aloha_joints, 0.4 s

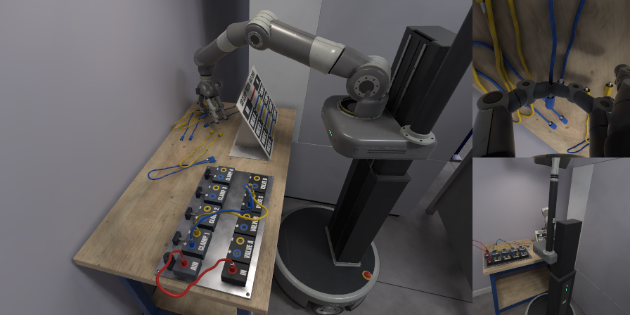R joints 23 69 -22 58 -127 -73 11, 663 -362 53, 2 14 -99, -77 63 7, 0, tips 0 -12 159, 30 104 172, 0 8 161, -30 102 173. Torso joints 867. Base. Camera 430 793 747, 6 -76 -65, -100 -6 -2
[0.405, 1.204, -0.389, 1.005, -2.222, -1.282, 0.188, 0.00, 0.000, -0.012, 0.159, 0.030, 0.104, 0.172, 0.000, 0.008, 0.161, -0.030, 0.102, 0.173, 0.867, 0.000, 0.000, 0.000]

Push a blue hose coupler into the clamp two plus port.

[0.396, 1.198, -0.390, 1.015, -2.213, -1.290, 0.220, 0.00, 0.000, 0.007, 0.145, 0.030, 0.097, 0.176, 0.000, -0.020, 0.139, -0.030, 0.097, 0.176, 0.867, 0.000, 0.000, 0.000]
